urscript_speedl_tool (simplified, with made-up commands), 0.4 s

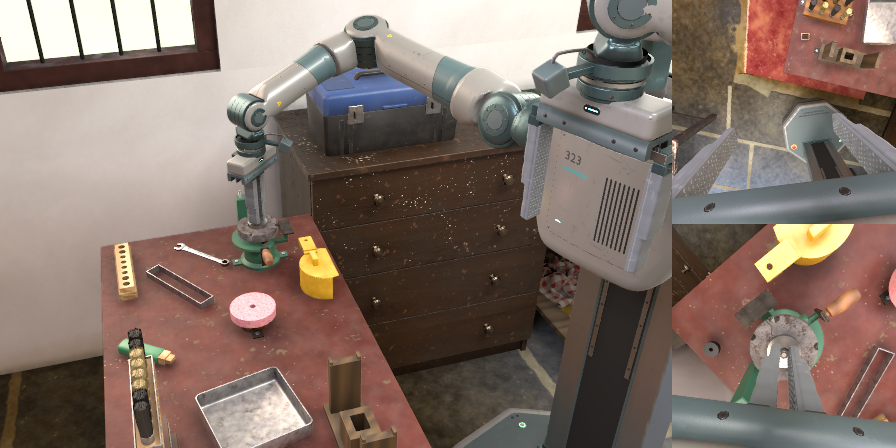R -192 850 1418, 0 100 0, -48 0 -88, 11. L 269 426 672, 0 100 0, -61 0 79, 128. Base. Camera 972, -1 52 85, 100 1 0

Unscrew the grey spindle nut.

right: speedl(in_tool([0.002, 0.000, 0.000, 0.00, 0.00, -2.14]), a=5)
right: rq_move(255)
left: speedl(in_tool([0.000, 0.000, 0.000, 0.00, 0.00, 0.00]), a=5)
left: rq_move(0)
set_base([0.000, 0.000, 0.000])
